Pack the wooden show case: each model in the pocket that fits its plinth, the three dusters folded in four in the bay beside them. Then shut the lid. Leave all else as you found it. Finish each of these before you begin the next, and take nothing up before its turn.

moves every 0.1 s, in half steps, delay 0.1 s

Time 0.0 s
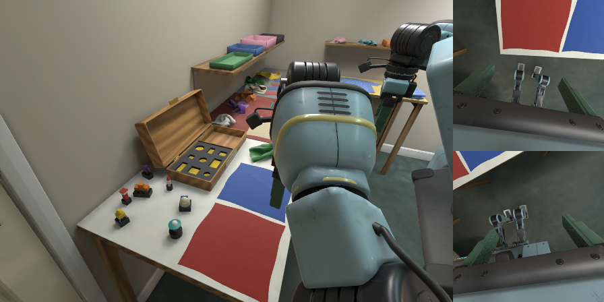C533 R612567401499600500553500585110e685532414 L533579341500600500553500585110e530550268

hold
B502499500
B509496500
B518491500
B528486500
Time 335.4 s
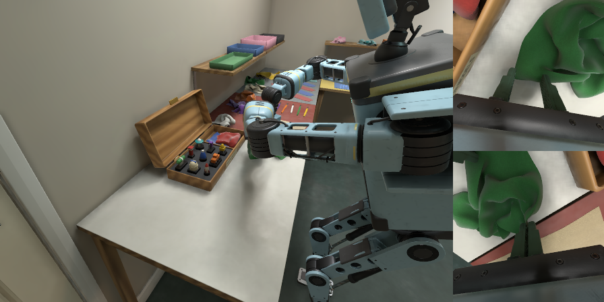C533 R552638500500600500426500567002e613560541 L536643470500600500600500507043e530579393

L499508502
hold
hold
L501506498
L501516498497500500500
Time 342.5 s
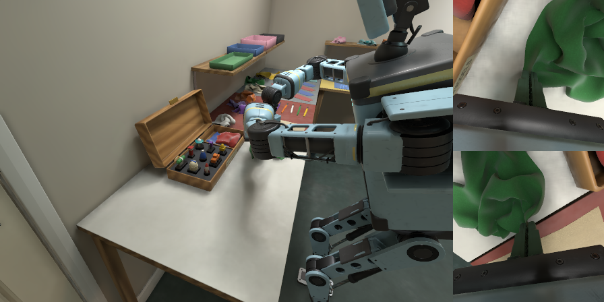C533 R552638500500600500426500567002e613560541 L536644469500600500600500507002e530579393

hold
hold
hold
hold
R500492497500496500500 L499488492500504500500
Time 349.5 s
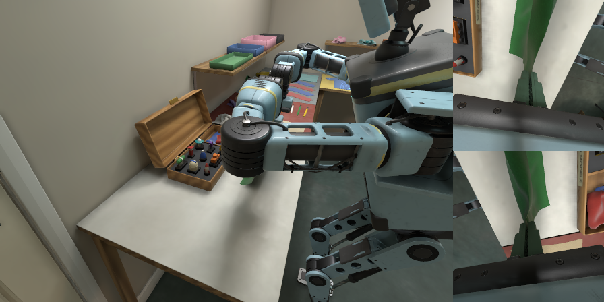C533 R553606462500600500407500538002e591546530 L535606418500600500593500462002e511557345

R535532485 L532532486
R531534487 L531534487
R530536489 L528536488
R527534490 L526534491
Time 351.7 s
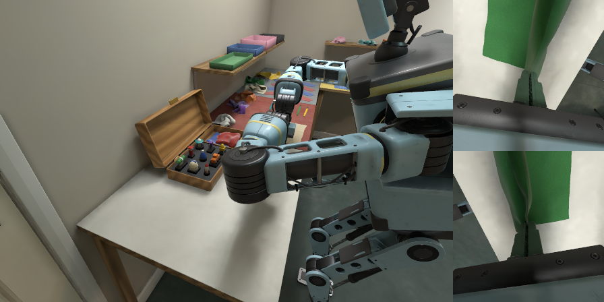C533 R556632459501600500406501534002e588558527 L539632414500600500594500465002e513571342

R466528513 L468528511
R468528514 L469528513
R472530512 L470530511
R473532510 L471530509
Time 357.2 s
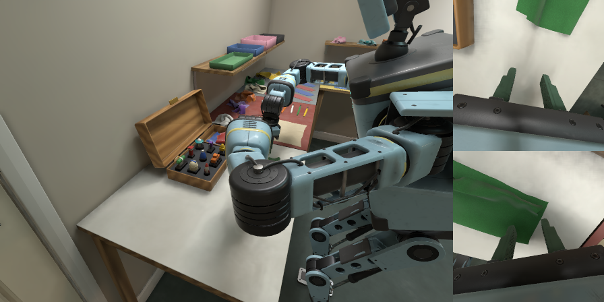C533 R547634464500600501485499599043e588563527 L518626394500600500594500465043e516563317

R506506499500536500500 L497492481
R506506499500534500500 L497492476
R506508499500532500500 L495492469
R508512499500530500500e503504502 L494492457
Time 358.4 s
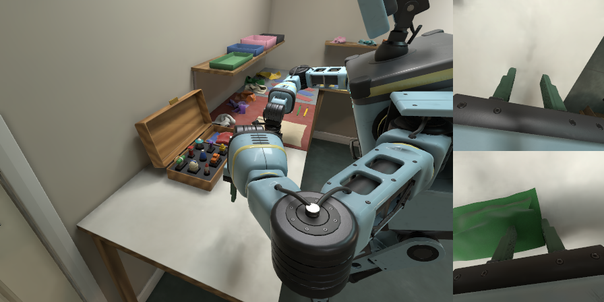C533 R550642463500600500541500591043e590569527 L515622370500600500594500465043e528559295

hold
hold
hold
R499502502
R494516505
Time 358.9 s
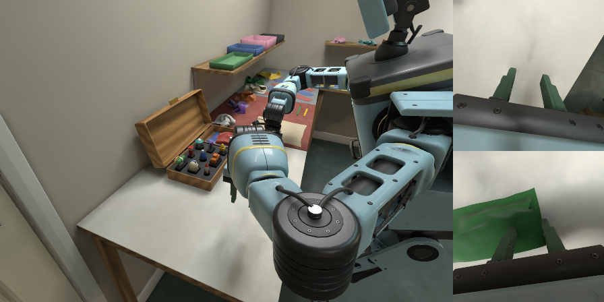C533 R550642463500600500541500591043e590569527 L515622370500600500594500465043e528559295

R490532508497498500500
R493530507
R498520503
R500514500500500500497
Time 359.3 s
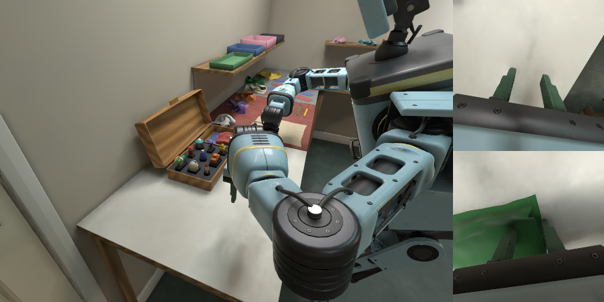C533 R548647464500600499540501591043e590571527 L515622370500600500594500465043e528559295

R502512501
R502510501
R500508500497500500490
R500506500497500500490
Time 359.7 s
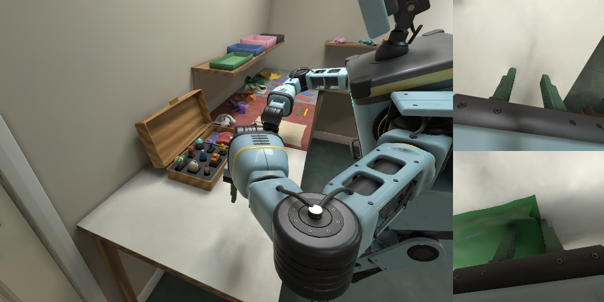C533 R548647464500600500540500591034e590571527 L515622370500600500594500465043e528559295

R501506498498500499490
R501506498500500500490
R501506498500500500490
R503508500498500499490
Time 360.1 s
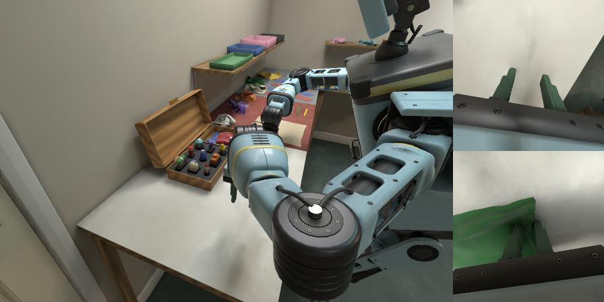C533 R548647464499600499540501591014e590571527 L515622370500600500594500465043e528559295

R502508501498500499494
R502506501500500500494
hold
R502508501
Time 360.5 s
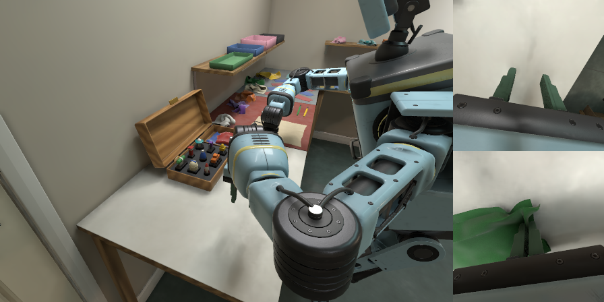C533 R548647464499600499540501591004e591571527 L515622370500600500594500465043e528559295

hold
hold
hold
hold
R503506500
hold
hold
R502508501
hold
hold
hold
hold
R503506500
hold
hold
R502508501
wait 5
R502506501
hold
hold
R503508500
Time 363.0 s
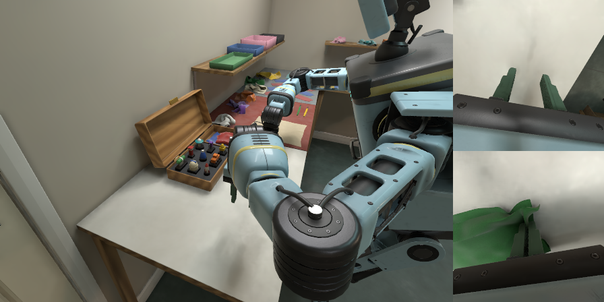C533 R548647464499600499540501592004e591572527 L515622370500600500594500465043e528559295

hold
hold
hold
hold
R502506501
hold
hold
R503508500
hold
hold
hold
hold
R502506501
hold
R502508501
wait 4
R503506500
hold
hold
R502500501
R502494501
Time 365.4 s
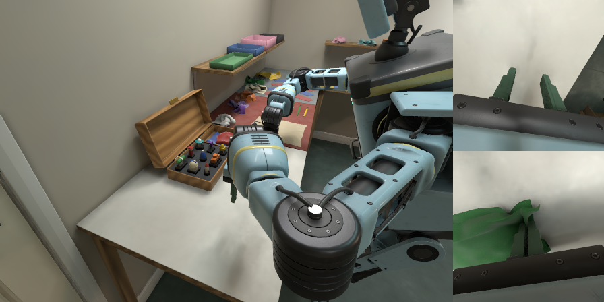C533 R548647464499600499540501591003e591572527 L515622370500600500594500465043e528559295

R500478497
R498462496
R496444492
R492434490
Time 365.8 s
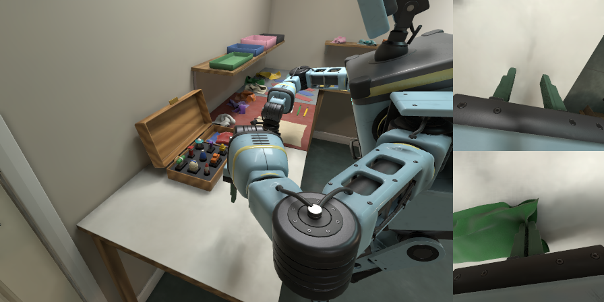C533 R548639463499600499541501591003e590568528 L515622370500600500594500465043e528559295

R491434489
R494444488e488466496
R496468492
R500490497
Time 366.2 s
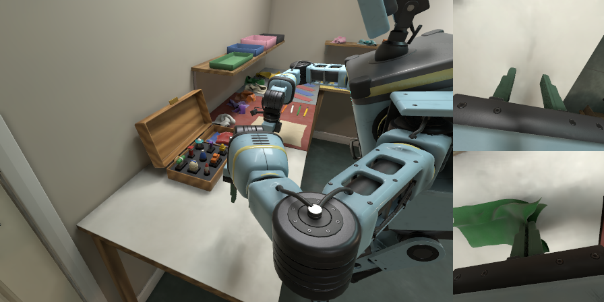C533 R546627461499600499540501591003e588562527 L515622370500600500594500465043e528559295

R500500500
L500500500
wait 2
R499502502
hold
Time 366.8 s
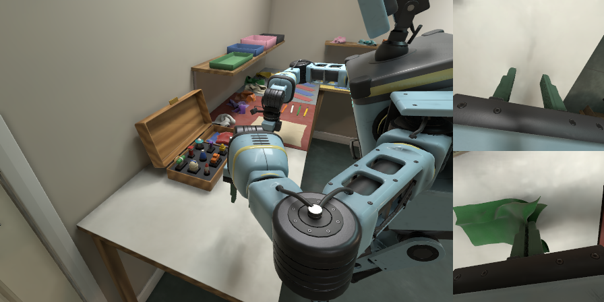C533 R546627461499600499540501591003e588562527 L515622370500600500594500465043e528559295

hold
hold
R501484498
R498466496
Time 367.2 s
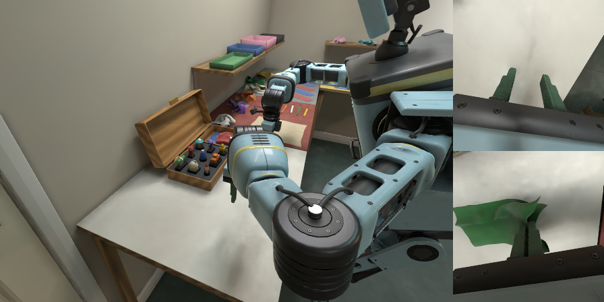C533 R546627461500600499540501591003e588562527 L515622370500600500594500465043e528559295

R497444493
R496430492502500501500
R496422492
R496424495
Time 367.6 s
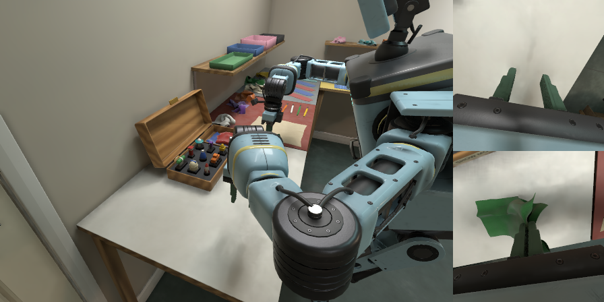C533 R546612460499600500541501591003e587555526 L515622370500600500594500465043e528559295

R494426505502500501500e500454500
R493428517
R494432533502498501500
R493438544502498504500
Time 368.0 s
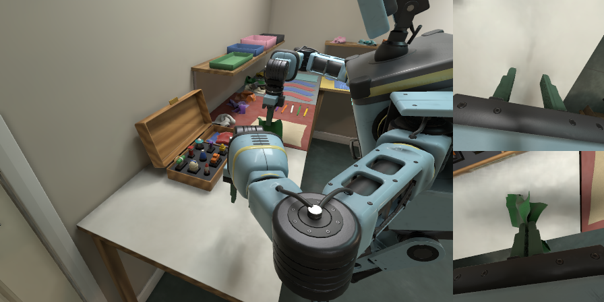C533 R544597463498600501540500592003e588546528 L515622370500600500594500465043e528559295

R494446554502498504500
R494450561502498504500
R492456563500496503500
R491460565500498503500
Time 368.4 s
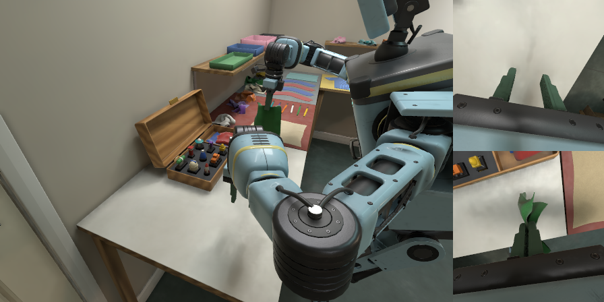C533 R543586476495600502538501592003e596542533 L515622370500600500594500465043e528559295

R489466568502498504500e535484517
R487474571
R483484573503500502500
R481492577502500504500
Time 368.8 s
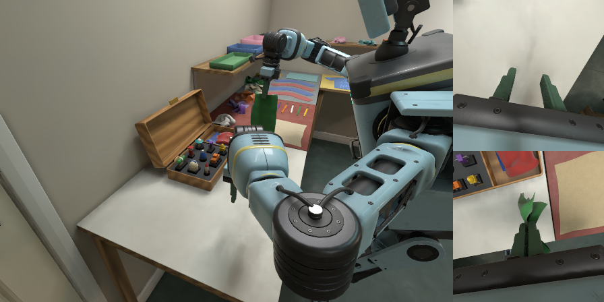C533 R540580491493600503538500593003e604540537 L515622370500600500594500465043e528559295

R481496577502500504500
R481500577502500504500
R479502576502500504500
R477502574502500504500
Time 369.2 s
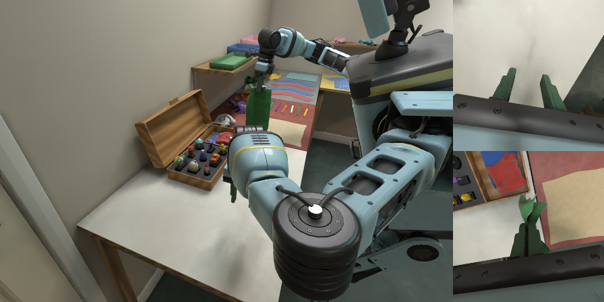C533 R536580507490599503537500593003e609542539 L515622370500600500594500465043e528559295

R471502573502500504500e508498503
R465504568502500504500
R461506556
R461508541
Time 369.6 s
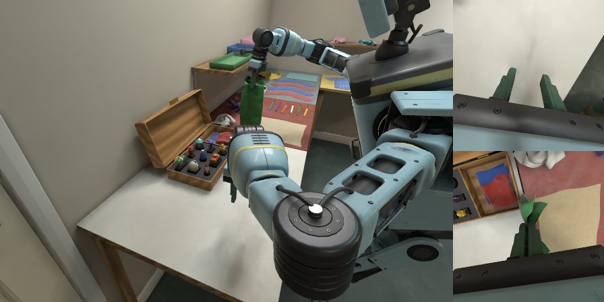C533 R529581521488599504537500593003e608543539 L515622370500600500594500465043e528559295

R468506529502500501500
R475504519502500504500
R486504510
hold
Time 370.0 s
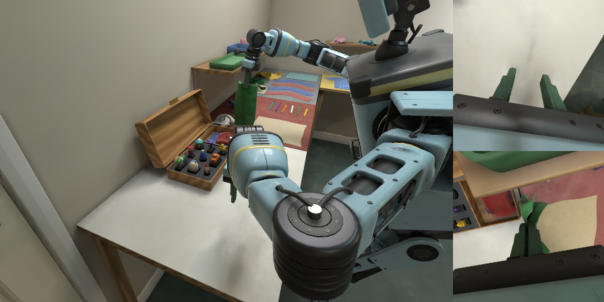C533 R523582526487599505537500593003e605543538 L515622370500600500594500465043e528559295

hold
hold
hold
hold
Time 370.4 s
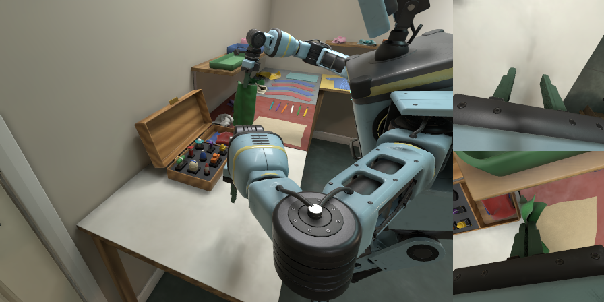C533 R523582526487599505537500593003e605543538 L515622370500600500594500465043e528559295

hold
hold
hold
hold
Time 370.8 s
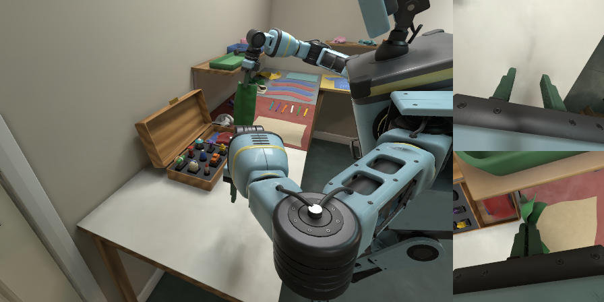C533 R523582526487599505537500593003e605543538 L515622370500600500594500465043e528559295

hold
hold
hold
hold
